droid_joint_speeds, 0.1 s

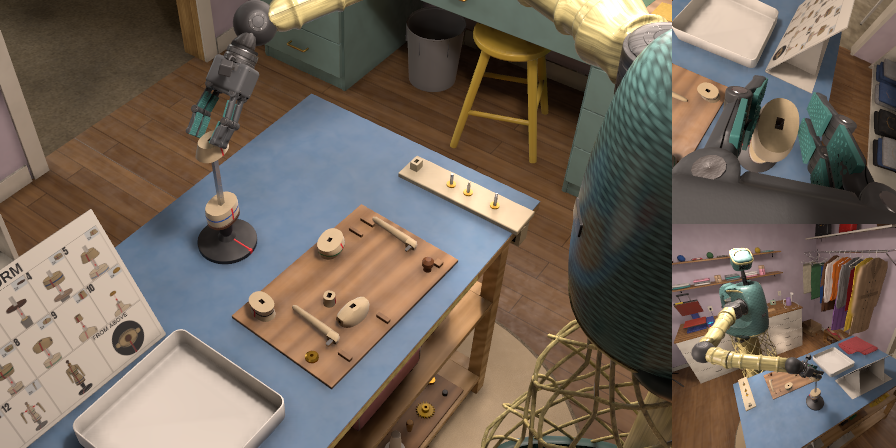R joints 85 63 84 91 125 44 -54, 830 -325 320, 35 66 -66, 89 -45 2, 45. Torso joints 824. Base. Camera 445 940 1400, 8 -69 -72, -100 -9 -2

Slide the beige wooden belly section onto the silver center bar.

[-0.04, -0.01, -0.01, 0.00, 0.00, -0.04, -0.02, 0.63, 0.000, 0.000, 0.000, 0.00]
